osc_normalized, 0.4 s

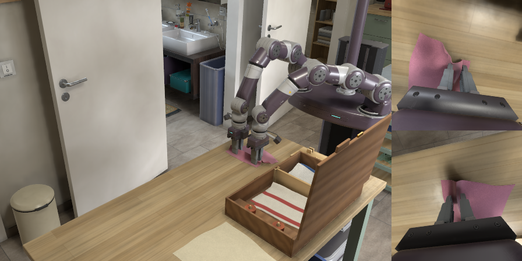R 501 -204 20, 0 0 -100, -100 0 0, 19. L 502 -92 16, 1 0 -100, 100 0 1, 20. Base. Camera 1706 781 953, -61 -64 -47, -72 69 0

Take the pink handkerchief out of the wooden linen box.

[-0.003, -0.002, -0.018, 0.004, -0.003, 0.000, 0.31, 0.003, 0.001, -0.020, 0.003, 0.003, 0.000, 0.30, 0.000, 0.000, 0.000]
